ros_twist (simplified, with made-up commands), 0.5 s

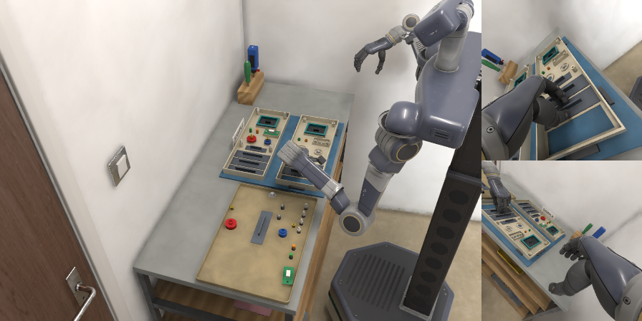R 353 -386 231, 11 22 -97, 84 50 21, 66, tips 14 6 125, 21 87 126, 4 87 125, -12 88 122, -28 89 109. L 421 90 32, 2 -11 -99, -21 97 -11, 13, tips 15 -33 125, 23 -61 126, 6 -61 125, -10 -41 64, -22 -39 59. Base. Camera -84 1281 1228, 41 -63 -66, -86 -51 -5

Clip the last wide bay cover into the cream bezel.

right_twist: {linear: {x: 0.000, y: 0.000, z: 0.000}, angular: {x: 0.00, y: 0.00, z: 0.00}}
right_gripper: {position: 0.066}
right_thumb: {thumb_x: 0.000, thumb_y: 0.000, thumb_z: 0.000}
right_index: {index_x: 0.000, index_y: 0.000, index_z: 0.000}
right_middle: {middle_x: 0.000, middle_y: 0.000, middle_z: 0.000}
right_ring: {ring_x: 0.000, ring_y: 0.000, ring_z: 0.000}
right_little: {little_x: 0.000, little_y: 0.000, little_z: 0.000}
left_twist: {linear: {x: 0.002, y: 0.045, z: 0.088}, angular: {x: 0.01, y: 0.00, z: 0.40}}
left_gripper: {position: 0.014}
left_thumb: {thumb_x: 0.000, thumb_y: 0.002, thumb_z: 0.000}
left_index: {index_x: 0.000, index_y: 0.000, index_z: 0.000}
left_middle: {middle_x: 0.000, middle_y: 0.000, middle_z: 0.000}
left_ring: {ring_x: 0.000, ring_y: 0.000, ring_z: 0.002}
left_little: {little_x: 0.000, little_y: 0.000, little_z: 0.000}
cmd_vel: {linear: {x: 0.000, y: 0.000}, angular: {z: 0.000}}
